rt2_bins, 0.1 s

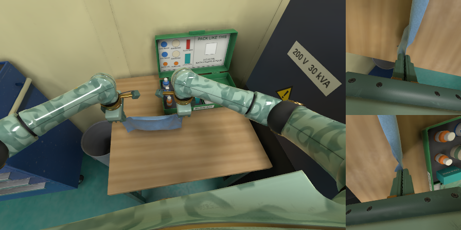R 466 -124 137, 12 -2 -99, 99 -10 12, 2. L 492 119 137, 12 -4 -99, -99 10 -12, 2. Base. Head -11 56. Camera 105 -14 687, 55 -11 -83, -20 -98 0

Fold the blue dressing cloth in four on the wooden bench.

0 124 128 126 128 125 128 245 124 128 127 127 125 128 247 128 128 128 128 128
